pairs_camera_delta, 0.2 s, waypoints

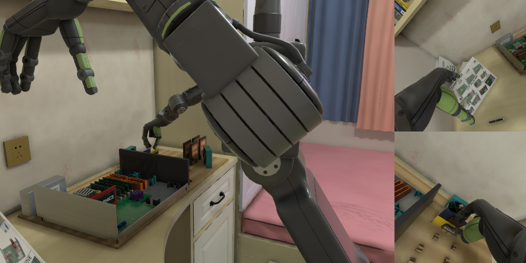R -193 60 1456, -9 96 28, -89 -20 40, 15, tips 15 32 124, 23 62 125, 6 62 126, -10 40 66, -21 39 60. L -207 -67 500, 1 96 26, 96 6 -27, 96, tips 15 12 123, 21 -106 124, 4 -106 125, -13 -107 122, -28 -104 102. Base. Camera 531, -1 -97 -25

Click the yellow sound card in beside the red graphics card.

R: position x=+0 y=+2 z=+4 rotation rx=+0.2 ry=+0.1 rz=+0.1 grip=+1 thumb thumb_x=+0 thumb_y=+0 thumb_z=+0 index index_x=+0 index_y=+0 index_z=+1 middle middle_x=+0 middle_y=+0 middle_z=+0 ring ring_x=+0 ring_y=+0 ring_z=+0 little little_x=+0 little_y=+0 little_z=+0 | L: position x=+0 y=+0 z=+0 | base forward=+0 left=+0 turn_left=+0.0
